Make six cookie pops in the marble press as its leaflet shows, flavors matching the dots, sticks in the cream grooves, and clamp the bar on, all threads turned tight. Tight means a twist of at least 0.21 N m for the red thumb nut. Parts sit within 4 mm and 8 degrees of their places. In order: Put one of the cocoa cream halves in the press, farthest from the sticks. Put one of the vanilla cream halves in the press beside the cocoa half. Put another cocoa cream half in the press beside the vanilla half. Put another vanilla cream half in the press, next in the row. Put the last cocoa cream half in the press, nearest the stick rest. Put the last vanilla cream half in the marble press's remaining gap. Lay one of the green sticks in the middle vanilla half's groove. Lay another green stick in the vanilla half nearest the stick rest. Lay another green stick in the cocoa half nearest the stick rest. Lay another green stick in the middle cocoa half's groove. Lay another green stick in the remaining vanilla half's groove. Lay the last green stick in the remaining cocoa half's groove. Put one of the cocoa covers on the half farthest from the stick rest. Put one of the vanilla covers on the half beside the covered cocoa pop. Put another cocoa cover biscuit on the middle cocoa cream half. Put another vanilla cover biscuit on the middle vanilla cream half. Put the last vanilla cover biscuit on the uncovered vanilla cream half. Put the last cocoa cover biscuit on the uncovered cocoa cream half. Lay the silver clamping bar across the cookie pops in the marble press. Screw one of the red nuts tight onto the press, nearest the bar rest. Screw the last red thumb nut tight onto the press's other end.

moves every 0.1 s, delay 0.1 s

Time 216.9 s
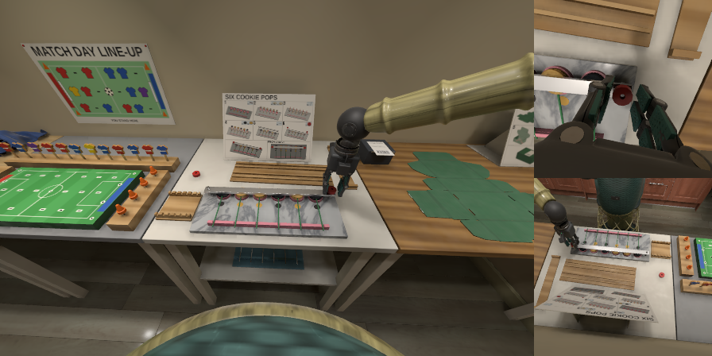C541 R557606362500600501600500497038e637496289

R499500500500447500500
R500500500500448500500e516522504
R499500500500448500500
R499500500500448500500e512520504
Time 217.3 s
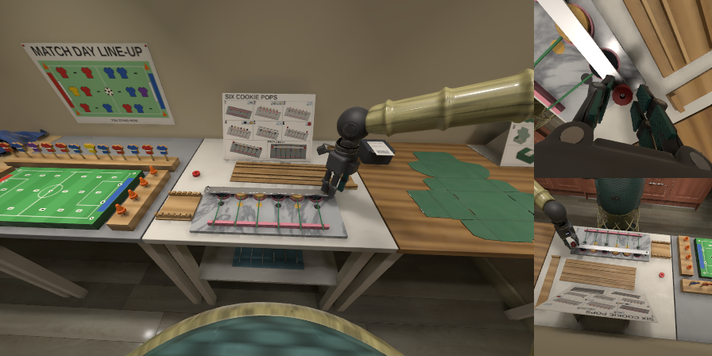C541 R557606362500600501577499564038e643504290

R499500500500448500500
R500500500500448499500e509518504
R499500500500448499500
R499500500500448500500e508516504
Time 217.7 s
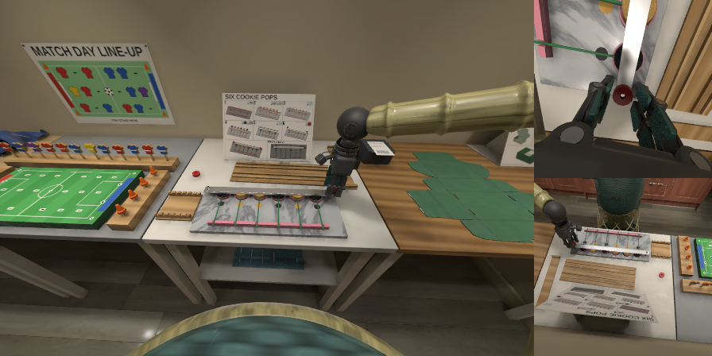C541 R557606362500600501507499600038e648512292

R500500500500448500500
R500500500500448500500e507515503
R499500499500448500500
R499500500500448499500e506514503
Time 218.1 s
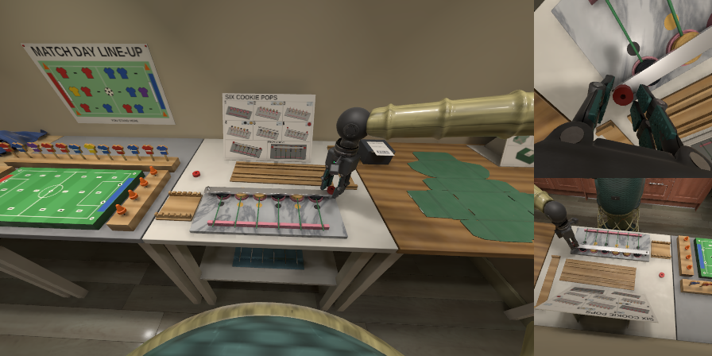C541 R557606362500600501434499575038e652518293

R499500500500448499500
R500500500499449500500
R500499500500452500500e505512502
R500500500500460500500
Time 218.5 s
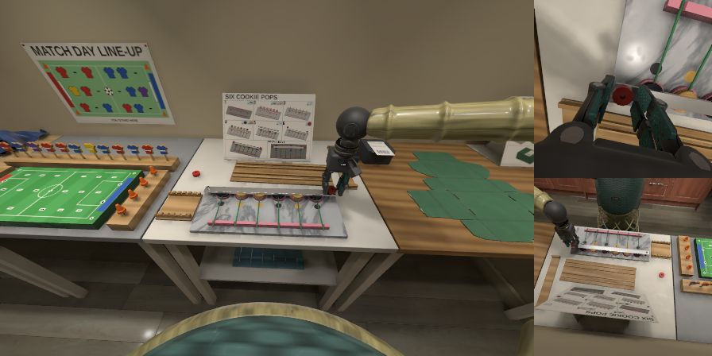C541 R557606362500600501400500496038e654525294

R500501500500471500500
R499500500500486500500
hold
hold
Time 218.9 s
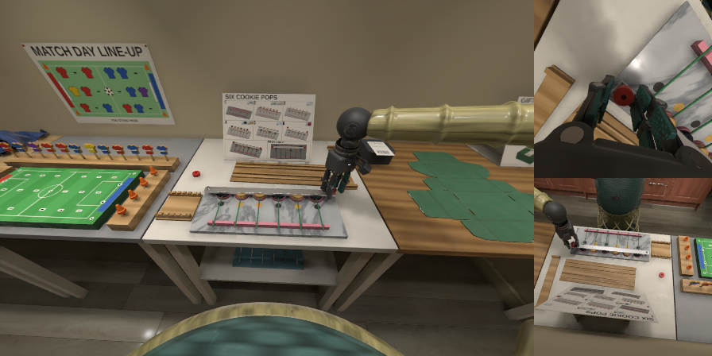C541 R557606362500600501408500461038e655526295

R499500500500510500482
R499499500500522500500e499497499
R499499500500535500500
R500499500500546500500e496490498
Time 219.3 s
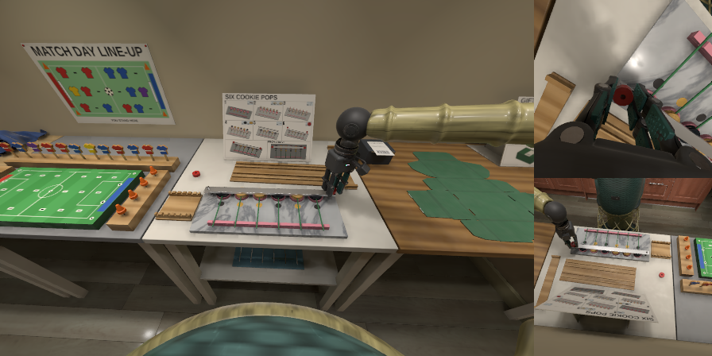C541 R557606362500600501401500483027e654524294

R499499500500550500500
R499499500500550500492e496489498
R499499500500550500500
R499499500500551500500e495488497
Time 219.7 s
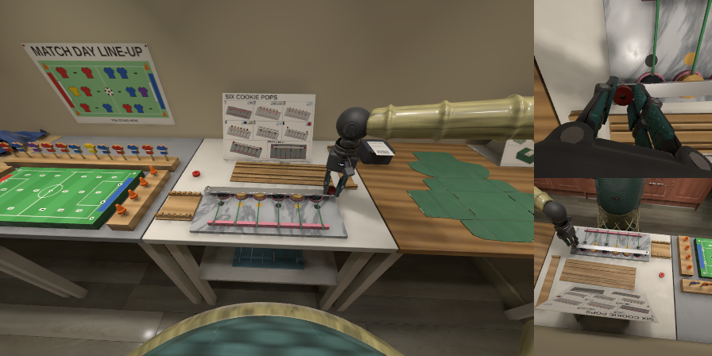C541 R557606362500600501412500548027e652521294

R499499500500551500500
R499499499500550500500e494486497
R499499500500550500500
R499499500500551500500e492485497
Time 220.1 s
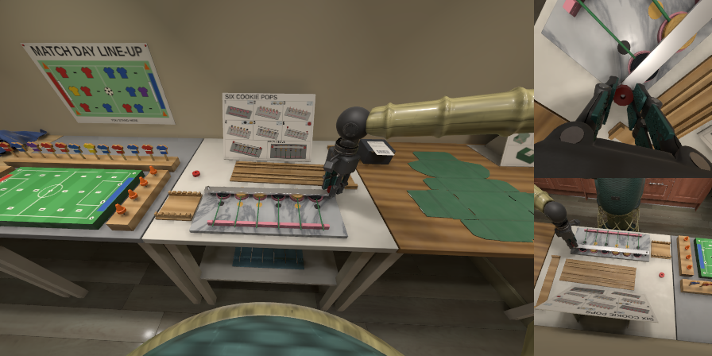C541 R557606362500600501480499598027e649513292

R499499500501551500500
R499499500501552500500e491483496
R499499500500553500500
R499499500500553500500e488481497
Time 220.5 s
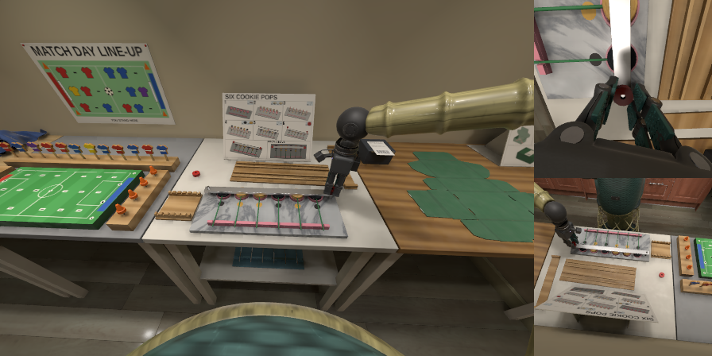C541 R557606362500600501556499583027e644506291

R499499500500553500500
R499499500500553500500e484479496
R499499500500553500500
R499499500500553500500e481477495
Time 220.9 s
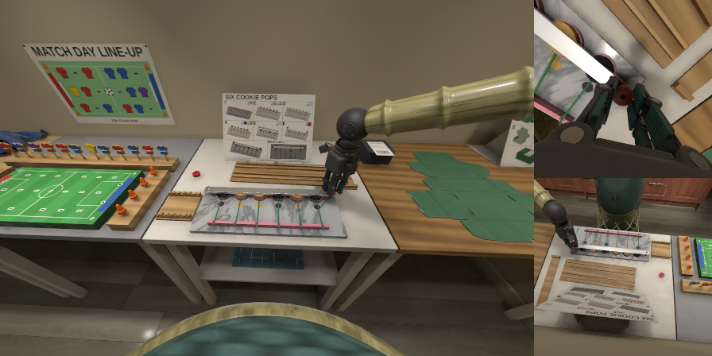C541 R557606362500600501599500516027e638496289

R499499500500549500500
R499499500500542500500e482480497
R499499500500534500500
R499499500500526500500e487488498
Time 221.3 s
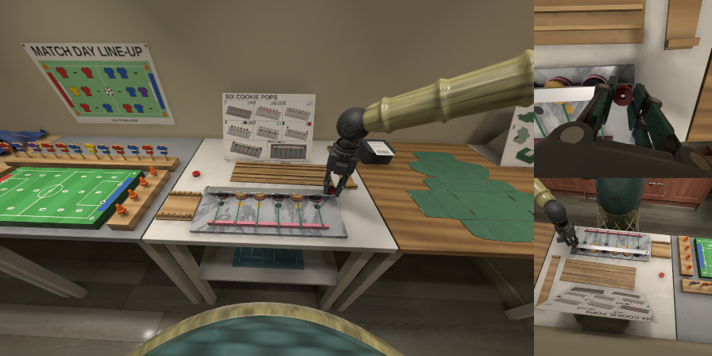C541 R557607362500600501586501449027e630487287

R499499500500521500500
R499499500500519500500
R499499500500519500500e490491498
R499499500500519500500
